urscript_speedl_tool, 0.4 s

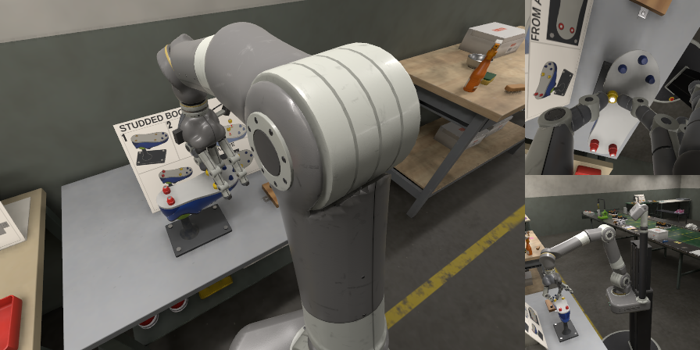R -149 477 491, 0 100 0, 74 0 -68, 12, tips 0 -18 175, 30 112 166, 0 17 177, -30 112 166. Base. Head -14 46. Camera 694, 0 72 70, 100 0 0

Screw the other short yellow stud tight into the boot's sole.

speedl(in_tool([0.000, -0.001, 0.000, 0.00, 0.00, 1.04]), a=5)
rq_move(235)
set_thumb([0.000, -0.014, 0.004])
set_index([0.000, 0.000, 0.000])
set_middle([0.000, 0.017, 0.005])
set_ring([0.000, 0.000, 0.000])
set_base([0.000, 0.000, 0.000])
set_head([0.00, 0.00])
